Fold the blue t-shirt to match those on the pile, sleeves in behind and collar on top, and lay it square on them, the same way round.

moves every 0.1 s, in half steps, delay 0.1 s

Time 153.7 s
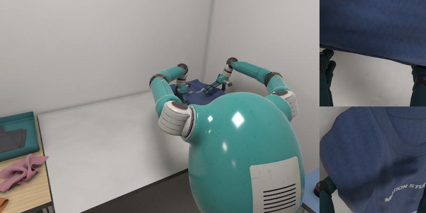C529 R601664598466594499418470451113t500469635i512599632m488599632e658612535 L538670571500600500554500416126t500576646i512426646m488426647e505608505

Rt500500501 L509500507
Rt500501499 L511500506t500499500
Rt500500498
Rt500501498
Rt500501499 Lt500499500
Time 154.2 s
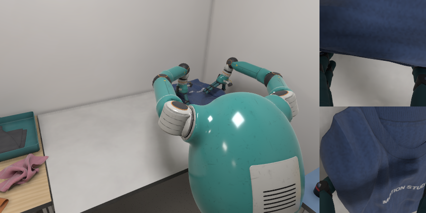C529 R601664598466594499418470451113t500469635i512599632m488599632e658612535 L540670573500600500554500416126t500575645i512426646m488426647e508608505

Rt500500501
Rt500499502
hold
Rt500501499
Rt500501498 Lt500499501
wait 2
Rt500500501
Rt500499502
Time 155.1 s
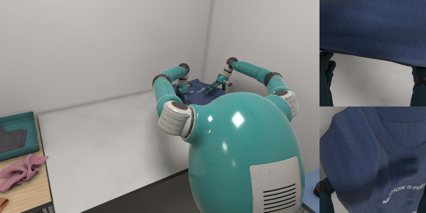C529 R601664598466594499418470451113t500469635i512599632m488599632e658612535 L540670573500600500554500416126t500575645i512426646m488426647e508608505

Rt500499502
hold
Rt500501499
Rt500498498
hold
Lt500498500
